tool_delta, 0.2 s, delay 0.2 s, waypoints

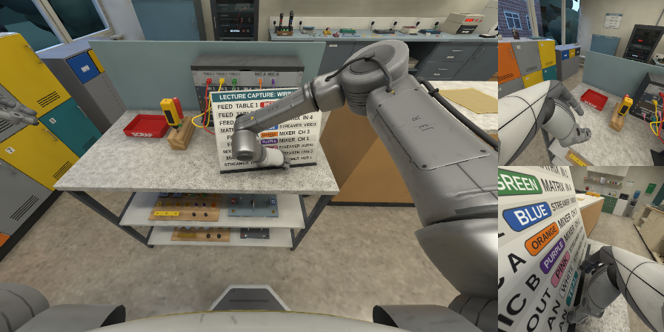R 93 517 482, -1 91 41, 100 0 3, 87, tips 10 2 135, 24 104 136, 7 105 135, -11 108 132. L -471 190 315, 46 76 45, 71 0 -71, 16, tips 15 -28 134, 16 -74 135, 7 -46 80, -11 -44 71. Base. Head 0 48. Camera 1412, 0 74 67, 100 0 0

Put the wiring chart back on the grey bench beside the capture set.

R502499502500500500505t499496499i500502499m500500500r500500500 L500500500499501500501t500500500i500501500m500500500r500500500 B500500500 E500499
